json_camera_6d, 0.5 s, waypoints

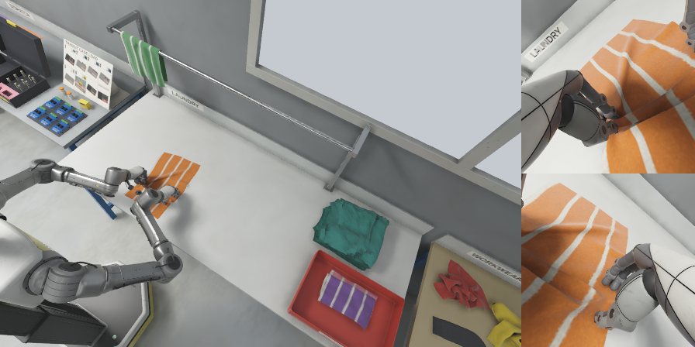R -508 140 1564, -10 52 85, 51 -70 50, 43, tips 14 20 134, 25 79 135, 6 80 135, -11 80 131. L -666 49 1600, -10 52 85, -51 70 -50, 0, tips 17 -43 133, 26 -54 136, 2 -53 134, -12 -49 131. Base. Camera 1461, 11 -53 -84
{"right": {"position": [-0.508, 0.140, 1.564], "rotation": [-0.852, -0.485, 0.195, 0.513, -0.701, 0.496], "gripper": 0.043, "thumb": [0.014, 0.020, 0.134], "index": [0.025, 0.079, 0.135], "middle": [0.006, 0.080, 0.135], "ring": [-0.011, 0.080, 0.131]}, "left": {"position": [-0.666, 0.049, 1.600], "rotation": [0.853, 0.483, -0.197, -0.512, 0.702, -0.495], "gripper": 0.000, "thumb": [0.017, -0.043, 0.133], "index": [0.026, -0.054, 0.136], "middle": [0.002, -0.053, 0.134], "ring": [-0.012, -0.049, 0.131]}, "base": [0.000, 0.000, 0.000]}

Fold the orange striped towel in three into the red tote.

{"right": {"position": [-0.508, 0.141, 1.566], "rotation": [-0.852, -0.486, 0.194, 0.514, -0.705, 0.489], "gripper": 0.026, "thumb": [0.015, 0.027, 0.134], "index": [0.025, 0.069, 0.136], "middle": [0.006, 0.070, 0.135], "ring": [-0.011, 0.070, 0.131]}, "left": {"position": [-0.667, 0.050, 1.603], "rotation": [0.853, 0.484, -0.196, -0.512, 0.701, -0.496], "gripper": 0.000, "thumb": [0.022, -0.082, 0.111], "index": [0.019, -0.031, 0.123], "middle": [0.005, -0.042, 0.128], "ring": [-0.012, -0.052, 0.131]}, "base": [0.000, 0.000, 0.000]}
